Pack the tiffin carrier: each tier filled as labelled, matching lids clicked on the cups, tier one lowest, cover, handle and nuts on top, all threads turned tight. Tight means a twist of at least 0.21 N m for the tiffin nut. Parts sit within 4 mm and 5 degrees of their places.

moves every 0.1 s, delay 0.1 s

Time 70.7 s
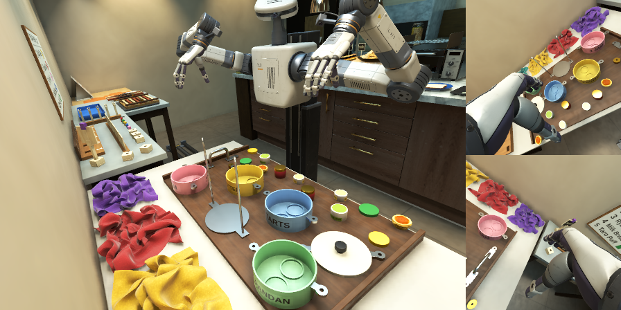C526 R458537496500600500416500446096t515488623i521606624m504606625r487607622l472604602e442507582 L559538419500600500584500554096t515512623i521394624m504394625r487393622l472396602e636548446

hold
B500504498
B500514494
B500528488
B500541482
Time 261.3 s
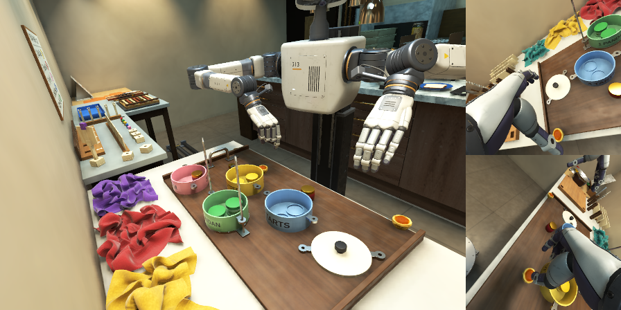C526 R525590446499600501558501418031t515515624i515579626m506543574r490540566l478539560e459537529 L575570373500600500571500571096t515529613i521377613m504377614r488376610l471382591e674533402

R522510448499502500500
R522509448
R522509448499502500500
R522510449e529506454
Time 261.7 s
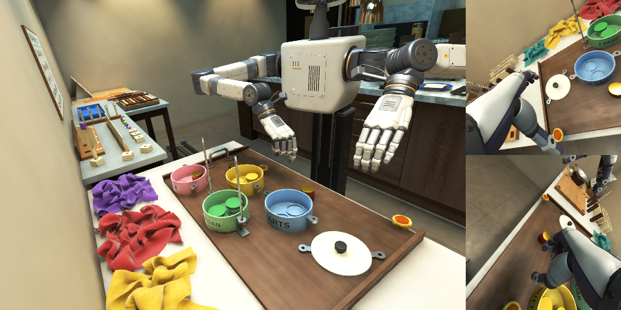C526 R535594426500600501556501417031t515515624i515579626m506543574r490540566l478539560e468540508 L575570373500600500571500571096t515529613i521377613m504377614r488376610l471382591e674533402

R522511450499502500500e531506457
R520513454e532508461
R515515465
R509516478
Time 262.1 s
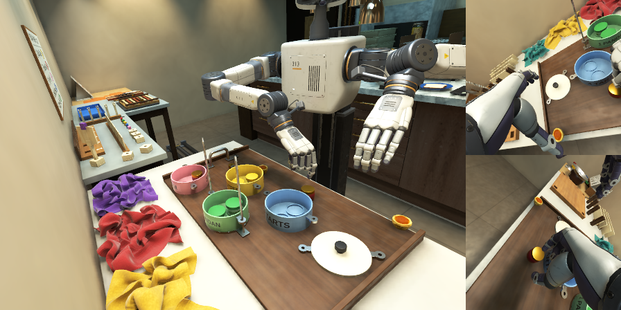C526 R544598407500600501555501416031t515515624i515579626m506543574r490540566l478539560e480543491 L575570373500600500571500571096t515529613i521377613m504377614r488376610l471382591e674533402

R503510490
hold
R499500500
hold
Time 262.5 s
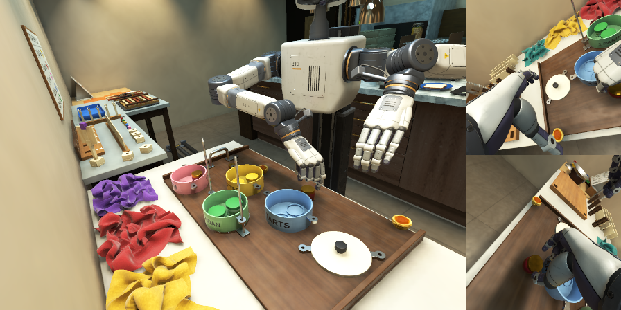C526 R547602401500600500555500416031t515515624i515579626m506543574r490540566l478539560e485545487 L575570373500600500571500571096t515529613i521377613m504377614r488376610l471382591e674533402

hold
R499508500
R498514500
R499519500
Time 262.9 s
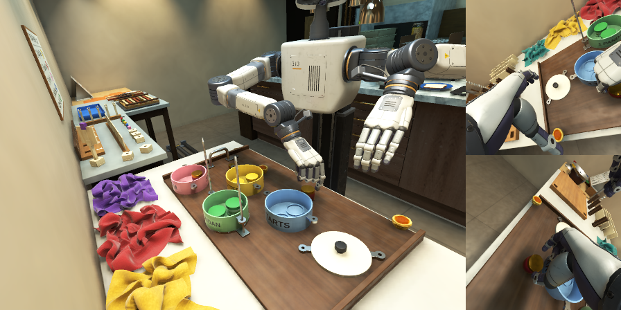C526 R547604401500600500555500416031t515515624i515579626m506543574r490540566l478539560e485546487 L575570373500600500571500571096t515529613i521377613m504377614r488376610l471382591e674533402

R500516500
R500511500
hold
hold
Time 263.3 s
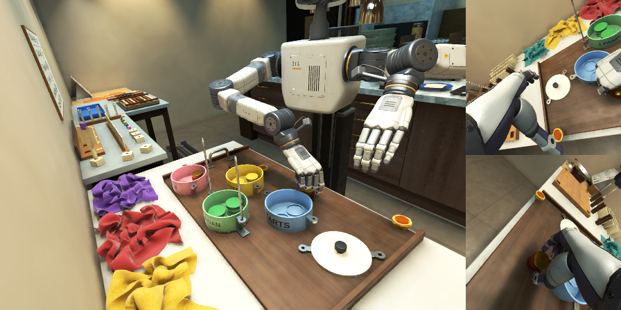C526 R546609401500600500555500416031t515515624i515579626m506543574r490540566l478539560e485550487 L575570373500600500571500571096t515529613i521377613m504377614r488376610l471382591e674533402

hold
Rt500511500i500489500
Rt500505500i500495499m500500499r500500499l501500499
Rt500504500i500496500m500501500r500501500l501500500
Ri500497500m500501500
Rt500504499i500492499m500500498r500500498l500500499
